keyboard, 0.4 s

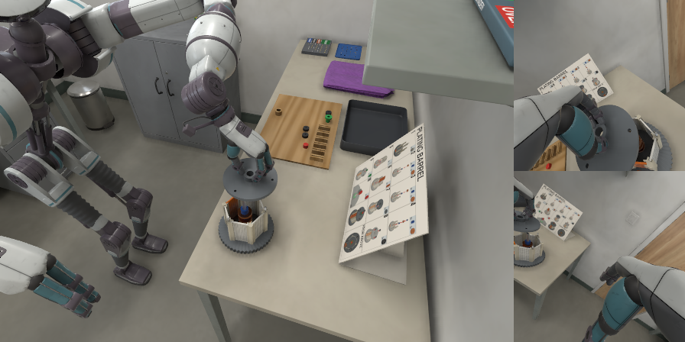R -361 503 193, 0 100 0, 96 0 -27, 119, tips 21 -14 152, 30 130 154, 6 130 155. L -32 610 562, -1 100 0, -95 -1 31, 26, tips 20 -34 153, 33 -80 155, 8 -82 154. Base. Camera 844, -1 73 68, 100 2 0

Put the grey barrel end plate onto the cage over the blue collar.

L> a15 f21 s39 e3 x15
